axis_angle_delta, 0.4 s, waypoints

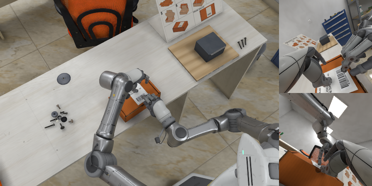R 599 36 94, 86 7 -50, 50 0 86, 7, tips 16 34 134, 17 67 135, 7 47 80, -10 43 71. L 674 7 91, -6 -20 -98, -19 96 -19, 29, tips 13 -19 134, 17 -84 135, 7 -47 80, -11 -44 71. Base. Camera 95 367 1302, 40 -24 -88, -53 -85 -1

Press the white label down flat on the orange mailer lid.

right position: -0.6 0.0 -0.2; rotation: -0.31 0.95 0.05 0.3; gripper: 1.4; thumb: -0.1 -0.8 0.1; index: 0.0 -0.1 0.0; middle: 0.0 0.0 -0.1; ring: 0.0 0.1 0.0
left position: 0.0 0.0 -1.5; rotation: -0.97 0.12 -0.20 1.3; gripper: 4.2; thumb: -0.2 1.2 0.1; index: 0.0 0.0 0.0; middle: 0.0 0.0 -0.1; ring: 0.0 0.0 -0.1
base: 0.0 0.0 0.0
